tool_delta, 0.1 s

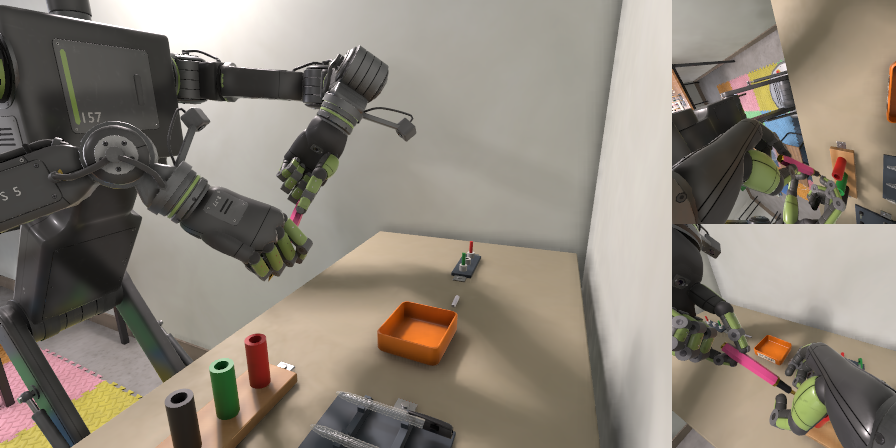R -86 184 480, 19 83 53, 94 1 -35, 16, tips 17 25 106, 17 69 107, 6 44 74, -10 40 66, -21 39 60. L -63 128 546, -39 60 -70, 39 -58 -71, 1, tips 20 -35 123, 19 -58 125, 7 -45 63, -10 -43 56, -22 -42 51. Base. Camera 1087, -1 27 96, 100 4 0

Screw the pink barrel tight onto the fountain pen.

R500500500t500500500i500500500m500500501r500500500l500500500 L498503500500500500499t502480492i501522490m500500500r500500500l500500500 B500500500
